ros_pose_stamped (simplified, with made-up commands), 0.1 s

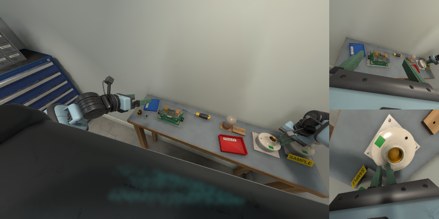R 522 -519 63, 0 0 -100, 71 71 0, 13. L 418 246 280, 80 -39 -45, -30 -91 28, 110. Base. Camera 82 23 641, 63 19 -75, 29 -96 0
right_pose: {position: {x: 0.5217, y: -0.5191, z: 0.0633}, orientation: {x: -0.381, y: -0.924, z: -0.001, w: 0.001}}
right_gripper: {position: 0.0127}
left_pose: {position: {x: 0.4182, y: 0.2463, z: 0.2797}, orientation: {x: 0.848, y: -0.061, z: 0.488, w: 0.198}}
left_gripper: {position: 0.1100}
base: {forward: 0.0000, left: 0.0000, turn_left: 0.000}

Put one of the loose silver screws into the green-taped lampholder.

right_pose: {position: {x: 0.5202, y: -0.5174, z: 0.0593}, orientation: {x: -0.381, y: -0.924, z: 0.001, w: 0.004}}
right_gripper: {position: 0.0126}
left_pose: {position: {x: 0.4186, y: 0.2460, z: 0.2803}, orientation: {x: 0.848, y: -0.061, z: 0.489, w: 0.197}}
base: {forward: 0.0000, left: -0.0002, turn_left: 0.000}
